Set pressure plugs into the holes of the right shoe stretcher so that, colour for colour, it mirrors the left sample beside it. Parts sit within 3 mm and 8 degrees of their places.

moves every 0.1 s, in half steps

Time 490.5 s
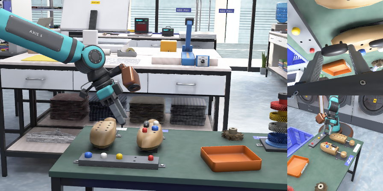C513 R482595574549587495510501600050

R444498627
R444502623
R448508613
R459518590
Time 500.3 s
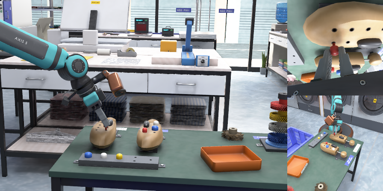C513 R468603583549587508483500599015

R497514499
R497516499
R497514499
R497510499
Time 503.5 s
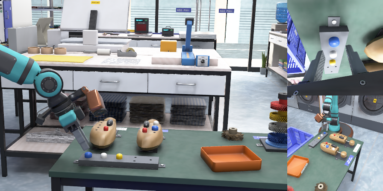C513 R455610549547588508483500599042

R506518500500500500494
R511530501
R511536503
R509532501
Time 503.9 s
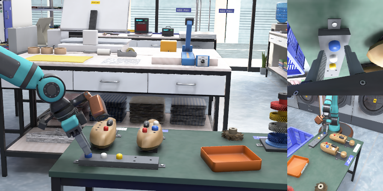C513 R457615549547588508483500599036

R507522502
hold
R500504500
hold
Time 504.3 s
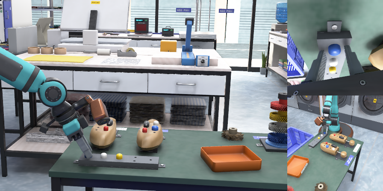C513 R457617549547588508483500599036

R498498501500500500464
R500498500
hold
hold
hold
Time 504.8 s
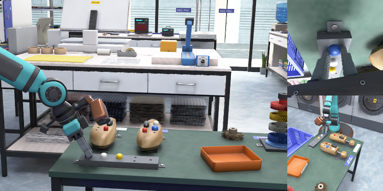C513 R457617549547588508483500599022

hold
R497488499
R498474501
R498448501
R497424505
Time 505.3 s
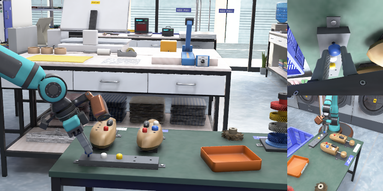C513 R457613549547588508483500599022

R499404523
R502394547
R505414582
R508440611
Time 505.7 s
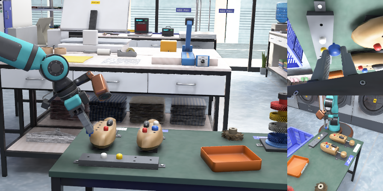C513 R458598557547588508483501599022

R510468631
R511484639
R511496639
R508506632
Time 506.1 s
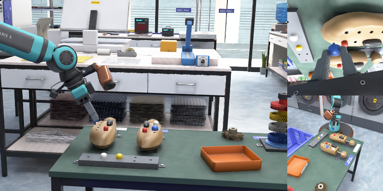C513 R460595579547588507483501599022

R507516607
R503526577
R501526544
R500520521
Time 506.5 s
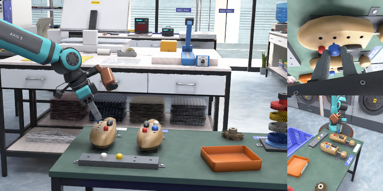C513 R461599591547588508483501599022

R498512507
hold
hold
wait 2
R499500498
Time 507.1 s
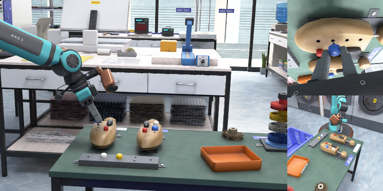C513 R461601592547588508483500599022

R499504496
R499510496
R497512497
R497514499
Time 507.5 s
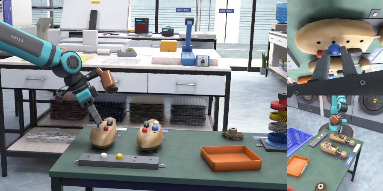C513 R461602591547588508483500599022

R497516499
R497516499
R497514499
R497510499
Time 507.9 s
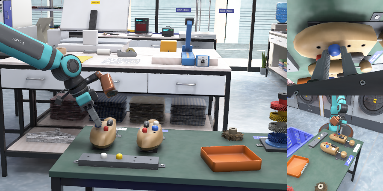C513 R461605591547588508483500599022

hold
hold
hold
R499500498501500502510
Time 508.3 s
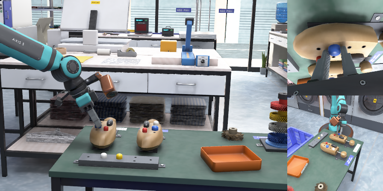C513 R460606591547588508483500599024

hold
hold
R497496499
hold
hold
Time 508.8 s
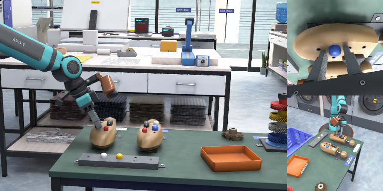C513 R461606591546588508483500599032

R497482499
R498466494
R502450468
R506446433499500498506
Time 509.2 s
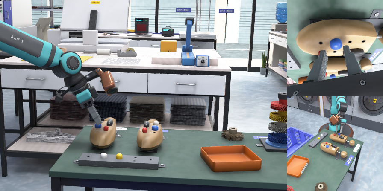C513 R461601589546588508483500599032

R511460396
R514478372
R516496359
R516508352
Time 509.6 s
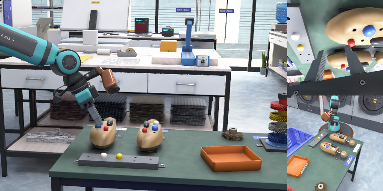C513 R463598570546588508483500598038

R517524356
R517538369499502498500
R515552401
R512556433
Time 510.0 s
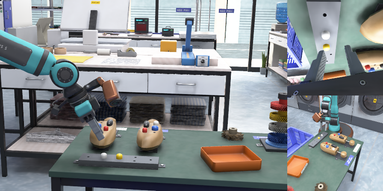C513 R466604550547588509483499599038

R506548465
R503532482
R500516494
R499506498
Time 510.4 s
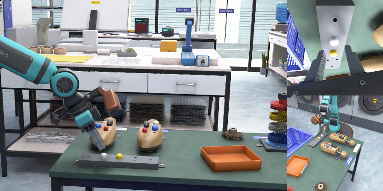C513 R467610547547588508483500599038

hold
hold
hold
R502508499
R504520501500500500495
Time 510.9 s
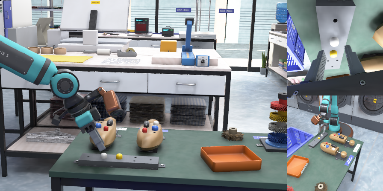C513 R467610547547588508484500599038

R509532501
R511536503
R511532503
R507524502
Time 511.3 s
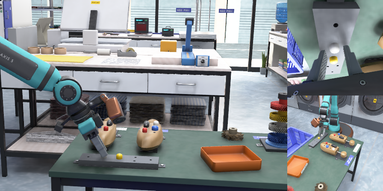C513 R469615548547588508484500599033

hold
hold
hold
R497498499500500500467
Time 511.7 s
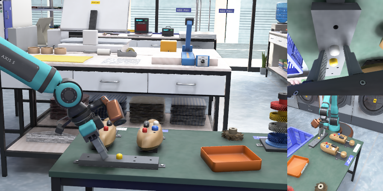C513 R470617548547588508484500599033

hold
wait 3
R500498500
hold
hold
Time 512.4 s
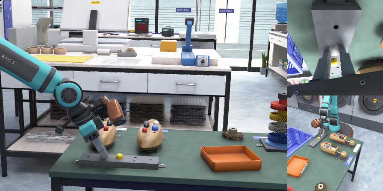C513 R470617548547588508484500599018

R498486501
R498472501
R498442501
R498418507
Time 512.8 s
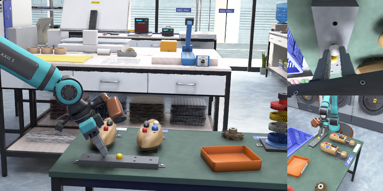C513 R470614548547588508484500599018

R495398531
R490396560
R486416595
R484444621
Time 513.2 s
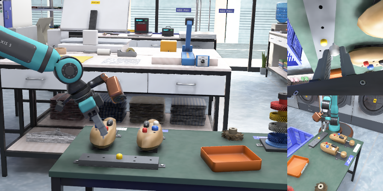C513 R469599555547588507484500599018

R481472638
R481488646
R478496650
R478498650502498499500
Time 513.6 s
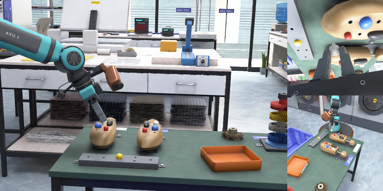C513 R466595578547588507484501599018

R480502647
R480506641
R482516617
R485526586
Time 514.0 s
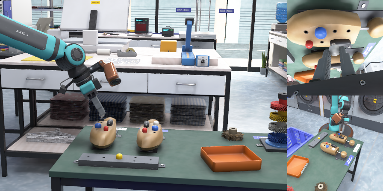C513 R463596600547588507483501599018

R491528551
R495522525
hold
R498504501
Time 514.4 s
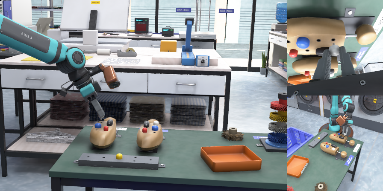C513 R462600606547588508483500599018

hold
hold
R499498498
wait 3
R497500499
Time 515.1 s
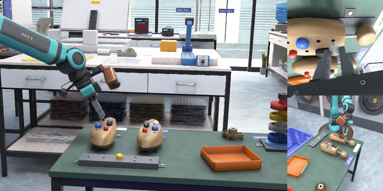C513 R462601606547588508483500599018

R499504498
R499508498
R499512498
R497514499
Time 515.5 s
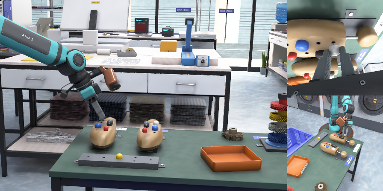C513 R462603606547588508483500599018

R497516499
R497516499
R497514499
R497510499
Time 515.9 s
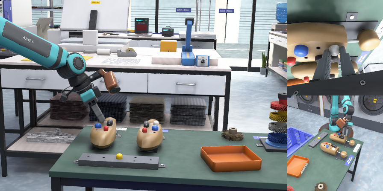C513 R462605606547588508483500599018

hold
hold
R499500498500500500510
hold
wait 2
